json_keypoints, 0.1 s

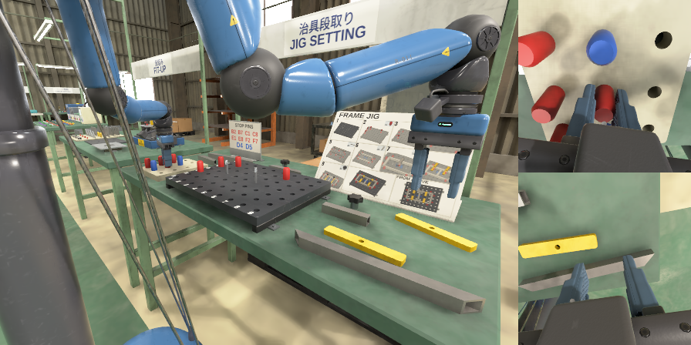R 397 -500 162, 0 0 -100, 0 -100 0, 42. L 359 442 45, 0 1 -100, -21 -98 -1, 23. Base. Camera -103 -557 306, 69 66 -29, 69 -72 0
{"right": {"points": [397.0, -499.9, 281.8, 396.8, -468.7, 161.8, 396.8, -531.1, 161.8]}, "left": {"points": [359.2, 441.8, 164.9, 354.8, 421.4, 44.8, 363.7, 463.6, 45.1]}, "base": [0.0, 0.0, 0.000]}

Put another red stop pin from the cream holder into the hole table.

{"right": {"points": [396.9, -500.0, 281.7, 396.9, -468.6, 161.7, 396.9, -531.4, 161.7]}, "left": {"points": [359.2, 441.6, 168.7, 357.3, 432.6, 48.6, 361.5, 452.3, 48.7]}, "base": [-0.1, 0.0, 0.000]}
